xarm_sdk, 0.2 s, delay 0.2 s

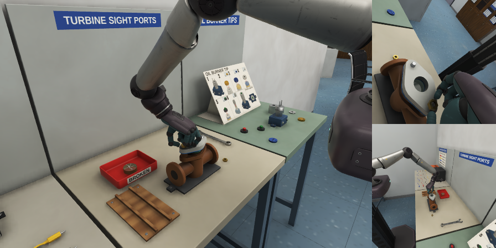R 542 43 133, 0 0 -100, -85 -52 0, 14, tips 17 26 107, 17 65 108, 7 45 64, -10 42 56, -22 41 52. Base. Camera 121 543 505, 58 -71 -40, -78 -63 -1
arm.set_servo_cartesian([541.6, 43.1, 133.2, -179.9, -0.1, -58.5])
arm.set_gripper_position(127)
arm.move_thumb(16.7, 25.6, 107.1)
arm.move_index(17.5, 65.3, 108.0)
arm.move_middle(6.6, 44.6, 63.7)
arm.move_ring(-9.9, 42.4, 56.5)
arm.move_little(-21.6, 41.1, 51.5)
base.move(0.0, 0.0, 0.0)

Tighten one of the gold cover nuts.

arm.set_servo_cartesian([542.9, 42.7, 133.0, -179.8, 0.0, -58.4])
arm.set_gripper_position(126)
arm.move_thumb(16.8, 26.0, 106.8)
arm.move_index(16.7, 67.7, 108.3)
arm.move_middle(6.6, 44.0, 74.2)
arm.move_ring(-9.9, 41.0, 62.2)
arm.move_little(-21.6, 39.4, 57.3)
base.move(0.2, 0.1, 0.0)
